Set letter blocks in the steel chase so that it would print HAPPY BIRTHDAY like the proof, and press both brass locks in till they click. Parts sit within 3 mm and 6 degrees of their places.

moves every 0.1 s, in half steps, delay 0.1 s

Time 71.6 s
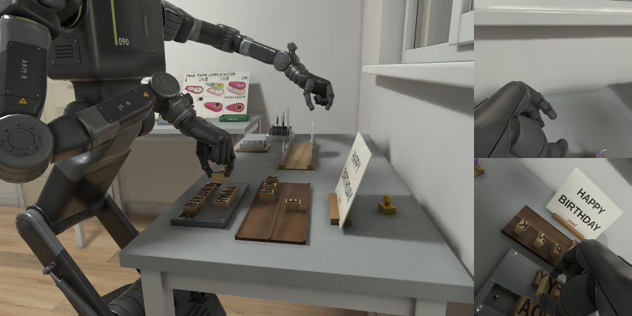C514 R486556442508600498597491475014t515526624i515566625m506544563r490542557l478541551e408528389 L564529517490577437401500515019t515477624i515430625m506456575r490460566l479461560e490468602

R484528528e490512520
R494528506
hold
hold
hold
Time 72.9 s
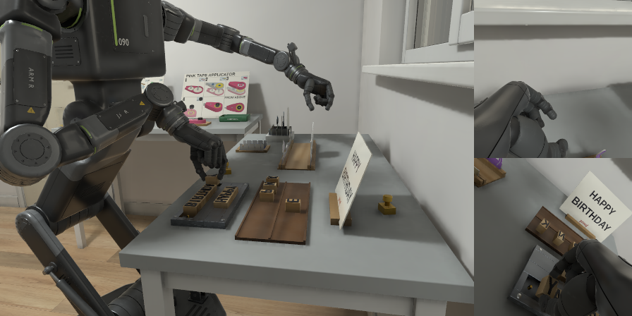C514 R482561450510599498597489476014t515526624i515566625m506544563r490542556l478541551e406532394 L564529517490577437401500515019t515477624i515430625m506456575r490460566l479461560e490468602

R496512495499496503500
R496506495501500504500
R501504496504500511500
R505506494505500517500t501510498i502490498
R505508494502500514500t500503499i501496499
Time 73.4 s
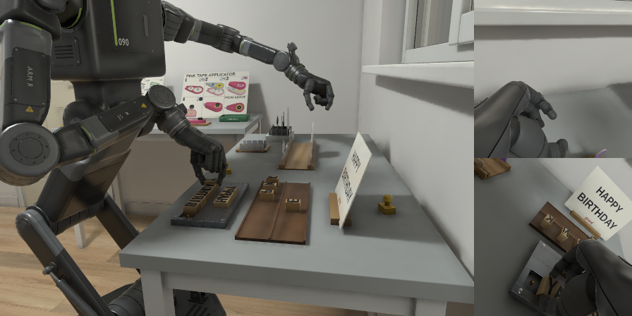C514 R482563449505600499598495479014t514526624i515566625m506544563r490543556l478541551e406531393 L564529517490577437401500515019t515477624i515430625m506456575r490460566l479461560e490468602

R503506497t500499500i500501500
Rt500499500
Rt500498500i500502500
hold
hold
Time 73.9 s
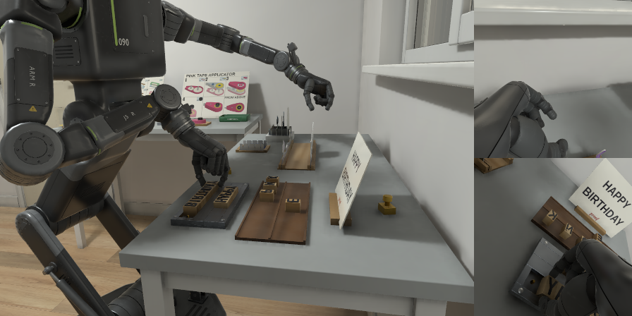C514 R482565449500600499598500479018t514524624i515569625m506544563r490543556l478541551e408531394 L564529517490577437401500515019t515477624i515430625m506456575r490460566l479461560e490468602

Ri500501500m500499504r500498502l500499502
R499496498t501498500i500502500m500499507r500499504l501498505
R499478498i500502500m500499507r500499503l500499504
R502458499503496501500t501500500i500501500m500500506r500499506
R512442513503480501500t500501500i500499500m500500504l500500502
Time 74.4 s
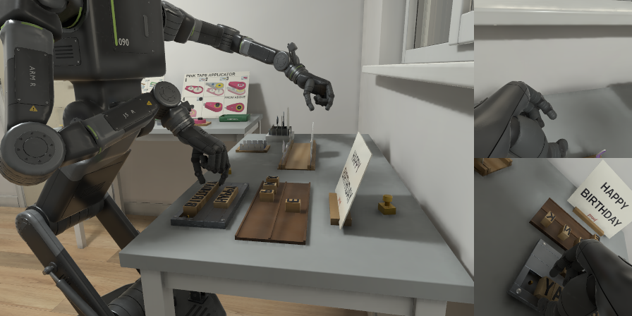C514 R482562449500600499598500479020t515522624i515571625m506543570r490541560l478540555e408531394 L564529517490577437401500515019t515477624i515430625m506456575r490460566l479461560e490468602

R521436527500462500500i500499500r500499505e556480485
R524448530500460500500r500500502
R518468524500468500500m500501501r500500502l500500502
R508484512502482499500r500500501
hold
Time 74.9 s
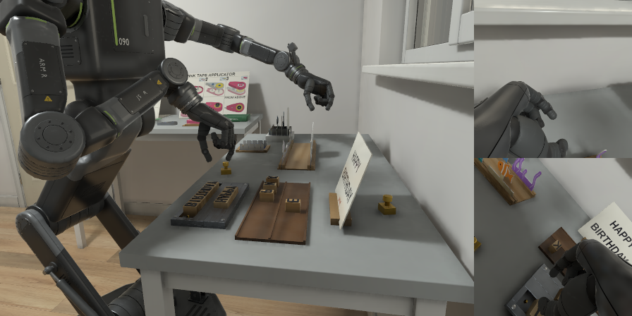C514 R487550455500600500600500507019t515523624i515571625m506543574r490540566l478540558e419527391 L564529517490577437401499515019t515477624i515430625m506456575r490460566l479461560e490468602

Rl501500501
hold
B500500499
Rl500499501 B499502492
B499506479
